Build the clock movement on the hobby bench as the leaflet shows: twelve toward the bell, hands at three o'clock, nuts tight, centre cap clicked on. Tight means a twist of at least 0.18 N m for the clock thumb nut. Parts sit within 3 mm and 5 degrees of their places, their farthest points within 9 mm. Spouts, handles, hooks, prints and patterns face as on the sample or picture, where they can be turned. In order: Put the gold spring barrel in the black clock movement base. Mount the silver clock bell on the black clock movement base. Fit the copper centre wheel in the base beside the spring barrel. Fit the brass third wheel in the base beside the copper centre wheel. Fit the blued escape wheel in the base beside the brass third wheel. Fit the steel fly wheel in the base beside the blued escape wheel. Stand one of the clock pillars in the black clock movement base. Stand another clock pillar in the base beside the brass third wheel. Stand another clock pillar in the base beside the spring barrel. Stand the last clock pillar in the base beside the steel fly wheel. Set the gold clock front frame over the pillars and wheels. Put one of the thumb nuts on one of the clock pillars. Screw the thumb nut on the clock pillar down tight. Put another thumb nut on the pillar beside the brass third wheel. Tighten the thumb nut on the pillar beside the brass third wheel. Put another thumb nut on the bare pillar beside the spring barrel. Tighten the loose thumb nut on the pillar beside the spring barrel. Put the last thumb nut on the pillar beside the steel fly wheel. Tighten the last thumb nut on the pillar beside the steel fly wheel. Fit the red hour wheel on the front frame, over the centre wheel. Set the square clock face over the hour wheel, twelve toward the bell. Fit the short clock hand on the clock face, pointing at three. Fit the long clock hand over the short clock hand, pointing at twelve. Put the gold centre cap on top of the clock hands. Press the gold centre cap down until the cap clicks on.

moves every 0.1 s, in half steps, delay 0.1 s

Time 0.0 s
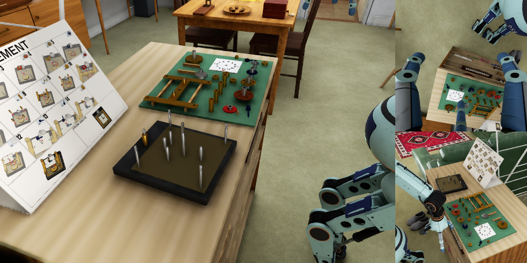C538 R612566504501600500450500413142t500418647i571541647m429541647e642468431

hold
B503503504
B511509514
B521518528
B530526539
B534530545
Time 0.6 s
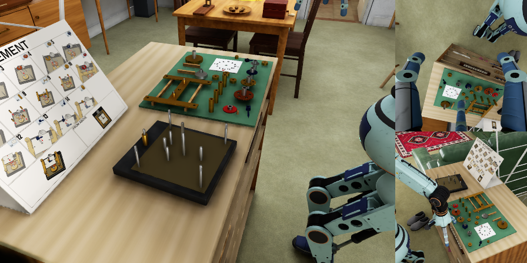C538 R596566499500600500456500410142t500418647i571541647m429541647e632468428

B535531547
B531527543
B525521534
B516513521
hold
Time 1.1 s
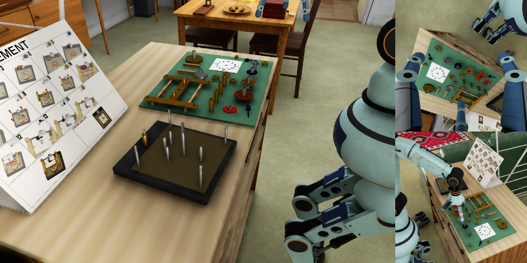C538 R566566486501600500469501405142t500418647i571541647m429541647e612468422

hold
hold
hold
hold
hold
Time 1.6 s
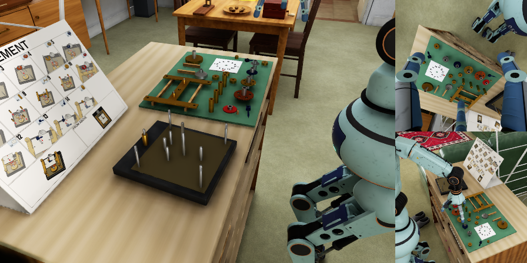C538 R567566487501600500469500405142t500418647i571541647m429541647e612468422

hold
R496490504t500502500i498499500m502499500
R483482511t500512500i490494500m510494500
R460498524500498500500i490494500m510494500
R437522541t500510499i491495499m509495499
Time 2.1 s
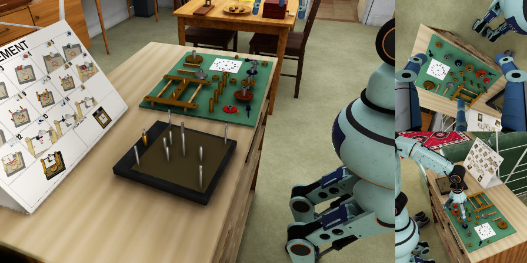C538 R563564489501600500470500405128t500428647i562536647m438536647e610468425

R418542553500498500500t500507499i491495499m509495499
R411552557500496500500t500506500i490495500m510495500
R408558560501496501500t500506500i489494500m511494500
R407560561500496503500t500506500i489494500m511494500
R407560561500496503500t500507500i490494500m510494500
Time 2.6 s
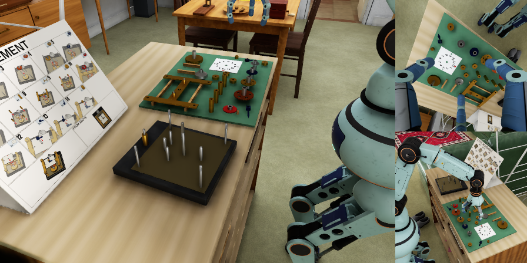C538 R539577504501600499473500404099t500438646i548528647m452528647e590479446

R407560561501496501500t500508500i490494500m510494500
R408558560503496503500t500508500i490494500m510494500
R407558561503494503500t500509500i490494500m510494500
R408558560t500509500i490494500m510494500
R409558559501496501500t500511500i490494500m510494500
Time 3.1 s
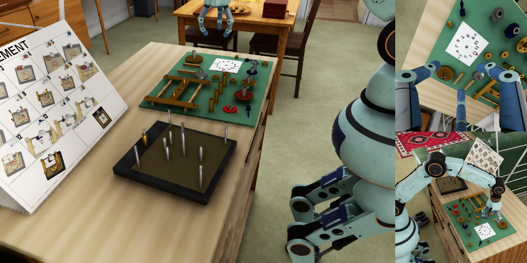C538 R514593521501600500477500403068t500451646i533519647m467519647e571501463

R419554552t500512500i490494500m510494500
R435548542500498503500t500512500i490494500m510494500
R460536527t500512500i490494500m510494500
R480526514t500512500i495497500m505497500
R491516505t500512500i496497500m504497500
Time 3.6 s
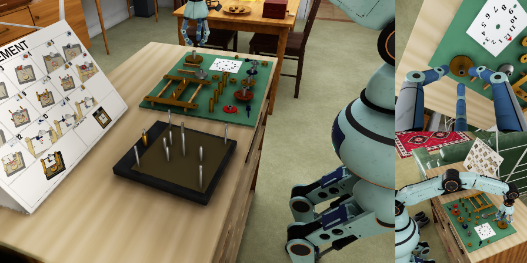C538 R499605530500600499479499402035t500470647i520511647m480511647e561523473

R497508503t500504500i498499499m502499499
R500504503t500506497i488493495m512493495
Rt500505500i499500500m501500500
R500500500t500509497i491495496m509495496
Rt500516493i482490489m518490489
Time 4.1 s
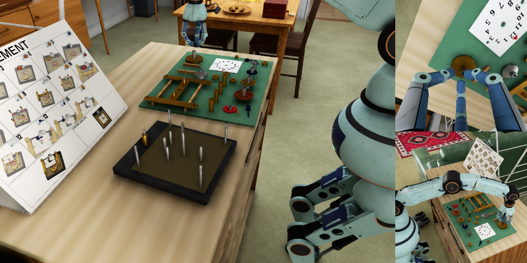C538 R499606531500600500478500402019t500479646i514508645m486508645e561524473

R499502499t500501500i499500500m501500500
R496510496501498499500t500494504i510506505m490506505
R495518491
R493526490t500496502
R493532490
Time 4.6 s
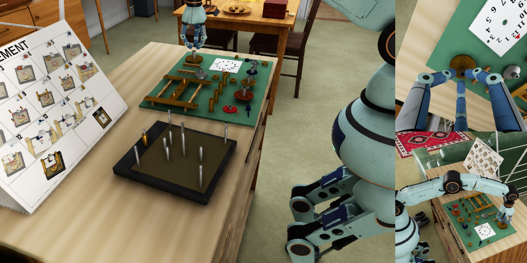C538 R498609529501600500479500402023t500480647i516510646m484510646e559525472

R494528494
R499520499
R500510500
hold
hold
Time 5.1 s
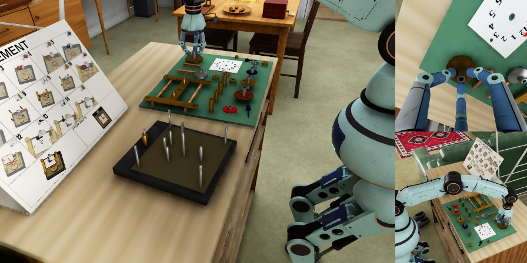C538 R497614528501600500479500402024t500480646i517510647m483510647e559527472

Rt500505500i496497500m504497500
hold
Rt500505500i495497500m505497500
Rt500501500i498499499m502499499
Rt500504498i494497497m506497497
Rt500508496i489494494m510494494
R500498500t500505498i493496497m507496497
R500486500t500506497i492495496m508496496
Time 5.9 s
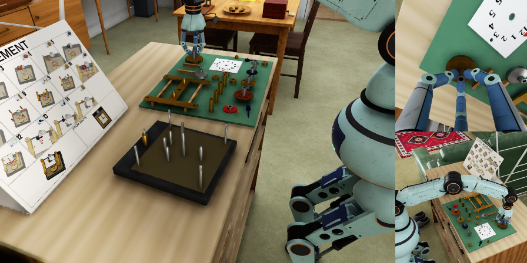C538 R497614528501600500479500402011t500486646i512507646m488506646e559527472

R500474497t500507497i491495495m509495495
R500460480500498500500t500508496i490494494m510494494
R503454456500494500500t500509496i489493494m511494494
R503456425500490500500t500510495i487493493m512493493
R505464398500488500500t500511494i486492491m513492492
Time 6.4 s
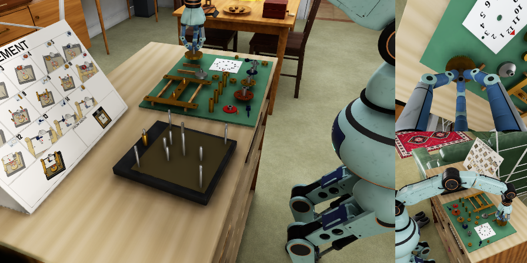C538 R497605522500600500482501402011t500486646i511506646m489506645e561515466

R504470380499484499500
R505474374499480499500
R506476373499478499500i487491492m514492492
R507476371499478499500
R505476371500478500500
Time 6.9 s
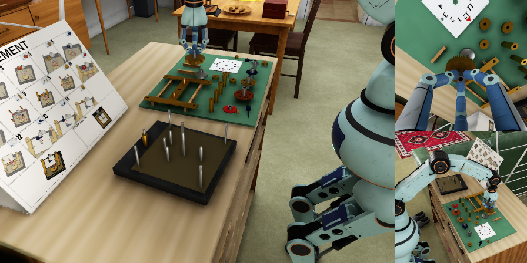C538 R499598489501600501499501400010t500486645i511507645m489506645e566495447

R505476371500476500500
R506476373499474499500
R506476373499474499500
R505474371497474500500m512491492
R506474373497472500500
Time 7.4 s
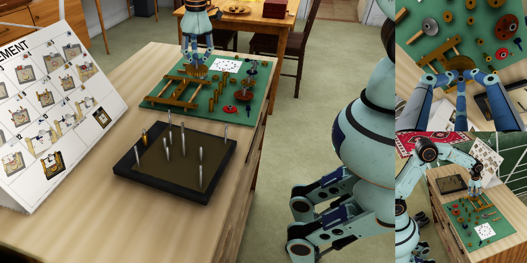C538 R500592454500600501523501403010t500486646i511506646m490506645e573484431

R505476374499472499500
R505478374499474499500
R505476374497476500500
R506476373497476500500
R506476373497476500500
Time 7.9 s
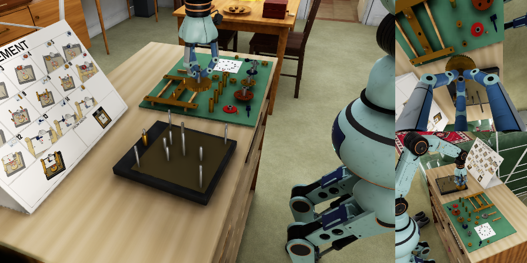C538 R502586420500600501546501411010t500486646i511506646m489506645e578480419

R506480373499478499500
R503488378499480499500
R503498387497482500500
R504512405497486500500
R503524428499490501500
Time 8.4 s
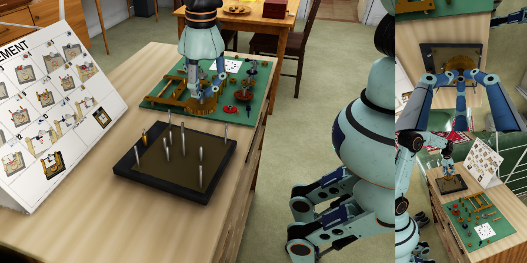C538 R503583389500600501561500421010t500486646i511506646m489506645e577480411

R503540448499492501500
R502548465500494500500
R499544482
R499534493497498500500
R500520500
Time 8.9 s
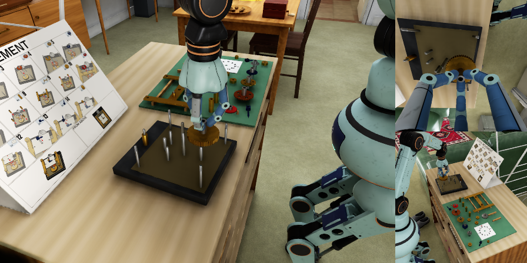C538 R504594376500600501567501425010t500486646i511506646m489506645e571485404

R501508501
R500502500
hold
R500500500
hold
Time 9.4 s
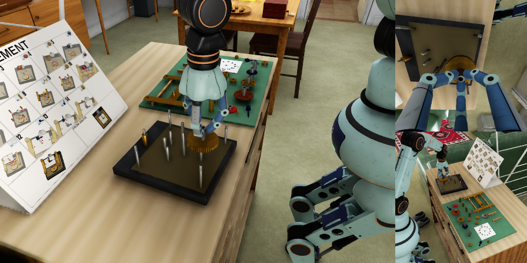C538 R504596376500600500567500426010t500486646i511506646m489506645e571486404

hold
hold
R499504501503500500500
R496512501t500512494i487490491m512491492
R496514498
R497512500501500501500
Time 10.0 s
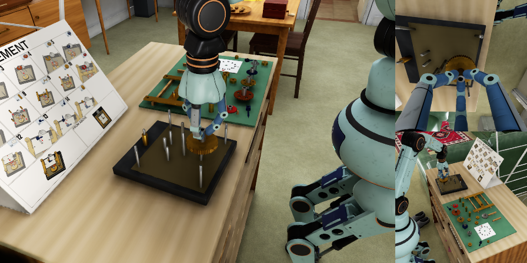C538 R503598376500600501567501426010t500486646i511506645m489506645e570486404

R497510500
R500510500
R500514500
R500522500
R500532500
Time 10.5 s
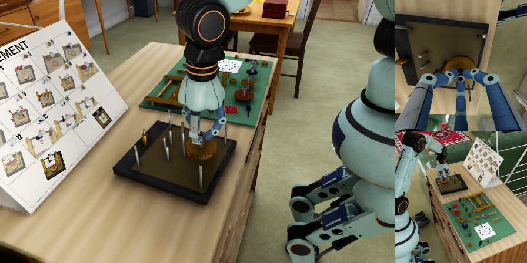C538 R503603376500600502567501426010t500486646i511506645m489506645e567488403

R500536500
R501530501
R500518500
R500508500
hold
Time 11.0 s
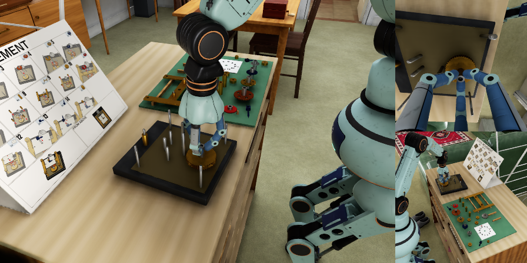C538 R503609376500600501567501426010t500486646i511506645m489506645e564491402

hold
Rt500509496i490493494m509493494
Rt500503498i497498498m503497498
Rt500499500i501500500m499501500
Rt500497500i503502500m497502500
Rt500497500m497502500
Ri502501500
Ri502501500m498501500
Rt500499501i502502501m498502501
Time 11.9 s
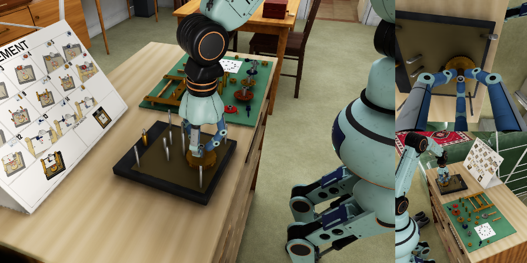C538 R503609376500600501567501426019t500482646i515508646m485508645e564491402

R500498500t500498501i502502501m498502501
R500486500
R500470506t500499500
R501466533500504500500m499500500
R500470566500512500500
R499482598500518500500m499500500
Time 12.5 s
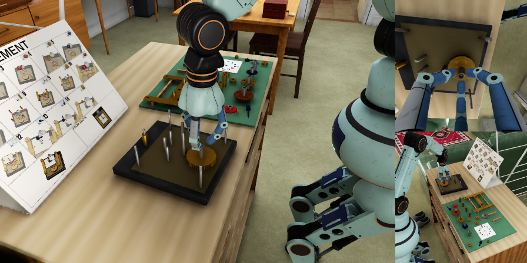C538 R503604381499600502565502424023t500480647i517509646m483510646e568487406

R501494617500522500500
R501500626500526500500
R502504627501530499500
R502504627501532499500
R501504626500534500500
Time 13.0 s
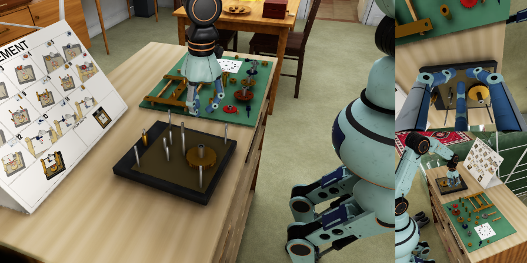C538 R503602410500600501548501412023t500480647i517509646m483510646e570485417

R500504627501536501500
R501504629501536501500
R501504629501534499500
R501504629501534499500
R501504629501534501500
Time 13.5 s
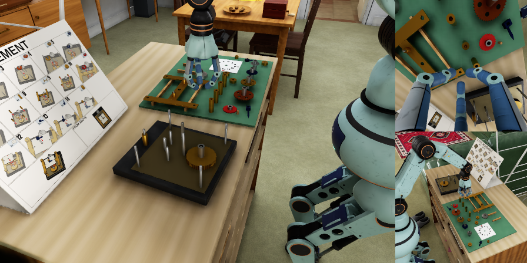C538 R504603444500600500517500401023t500480647i517509646m483510646e570487430

R501504626501532501500
R501504626500528500500
R500504624500526500500
R501506612503522500500
R500508593503516500500
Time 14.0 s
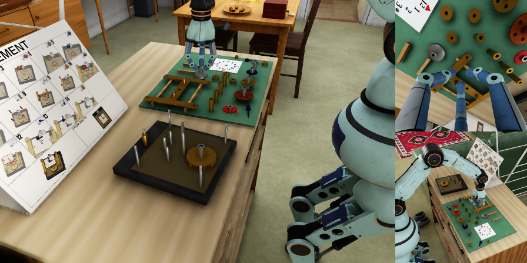C538 R504605482500600500486500401023t500480647i517509646m483510646e567495448

R501512559500508500500
R501516530500504500500
R500512511
R500506506
hold
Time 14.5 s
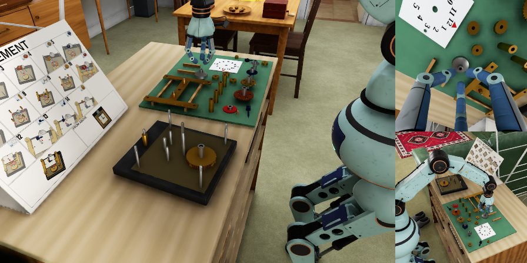C538 R504608494500600500480500402023t500480647i517509646m483510646e565499453

R500502500
hold
hold
R500510500500502500500t500501500i499499500m501500500
R500522500i500500501
R500534500501502499500i500501500
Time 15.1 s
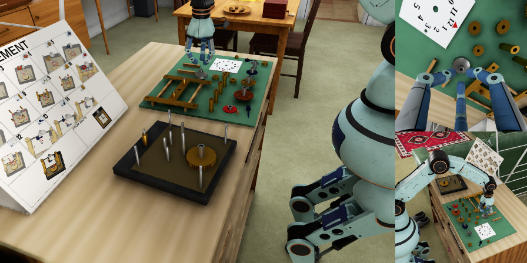C538 R504609494500600500479500402023t500481647i516509647m483510646e564500453

R499536499501502499500i500501500
R499530499
R500520500
R500510500
hold
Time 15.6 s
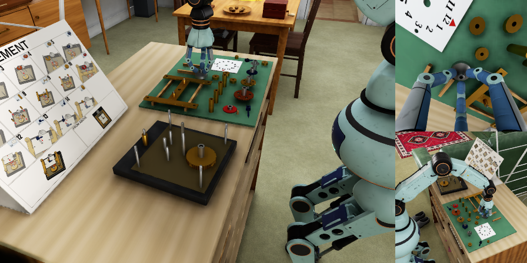C538 R504617494501600500478501402022t500481647i516510647m484510646e562503454

Ri501500500
hold
Rt500505500i496497500m504498500
Ri496497500
Rt500505500m504498500
Rt500499500i496498500m504497500
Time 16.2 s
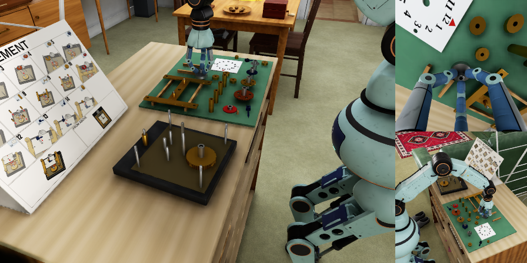C538 R504617494501600500478501402016t500484647i514508647m486508646e562503454

Rt500503498i497498498m503498498
Rt500506497i493496496m506496496
R500500500t500507497i493496495m507496495
R500486500t500506498i492496496m508496496
R499472496t500507498i492496496m509495496
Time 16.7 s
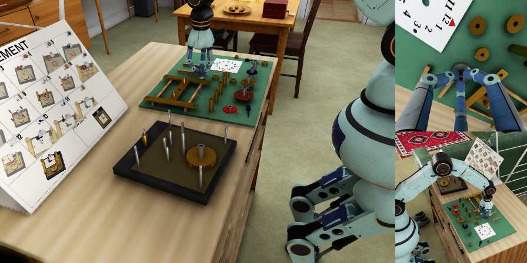C538 R504617494501600500478501402010t500488645i511506645m488506645e562503454

R492462477500496500500t500507497i491496496m509495495
R483458453500492500500
R471466417500486500500m510495495
R462476390500482500500
R455484377500476500500
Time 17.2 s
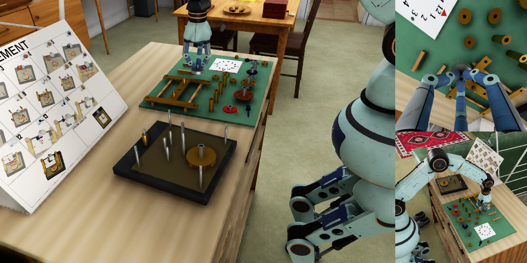C538 R499608480501600501486501401009t500488646i511506646m489506646e563497445

R455488374497472500500
R457488373497470500500
R454488373499470501500
R454488373500468500500
R455488372500468500500
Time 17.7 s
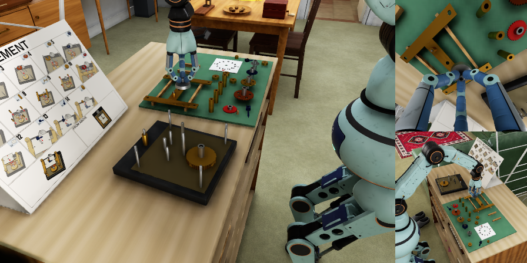C538 R487604446500600501513501401009t500488646i511506646m489507646e559496430

R455488372499468501500
R455488374497470500500
R455488374497472500500
R456490376499474501500
R459492384499478501500
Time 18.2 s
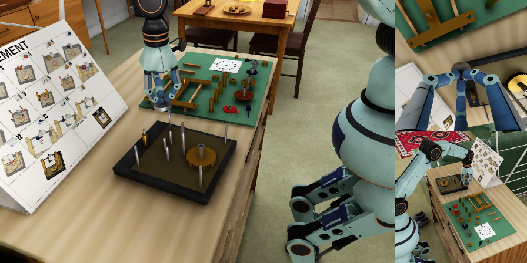C538 R475601411500600501541500409009t500488646i511506646m489507646e552502415

R464496401499484501500
R476504434499490501500
R488512467
R495510486
R496506493
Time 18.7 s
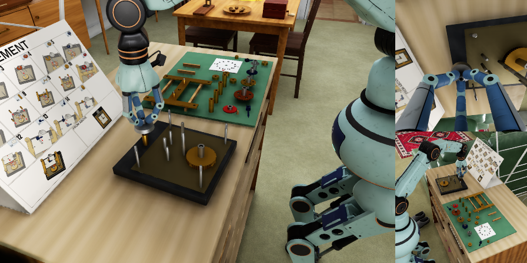C538 R468601392500600501550501413009t500488646i511506646m489507646e548509407

hold
R500500500
hold
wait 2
R501506501501498501500i491497496
R503512503
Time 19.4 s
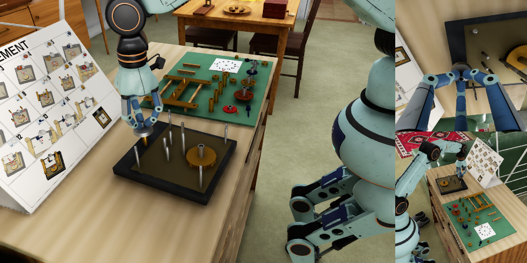C538 R467602392500600500550500413009t500488646i511506646m489507646e548509407

R501512501503500500500
R501510501
R500512500
R500514500
R500516500
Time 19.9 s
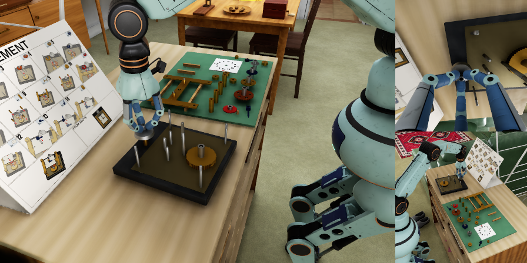C538 R468605392499600502550502414009t500489646i510507646m489507646e547510407

R500516500
hold
R500502500
hold
hold
